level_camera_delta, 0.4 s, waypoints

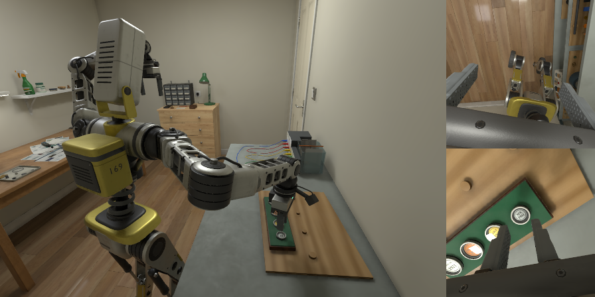R 175 503 548, 0 100 0, -51 0 -86, 30. L -365 137 1086, 0 100 0, 88 0 -47, 110. Base. Camera 591, -2 39 92, 100 4 0

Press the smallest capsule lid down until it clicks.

R501435499501501500580 L500501500 B500500500
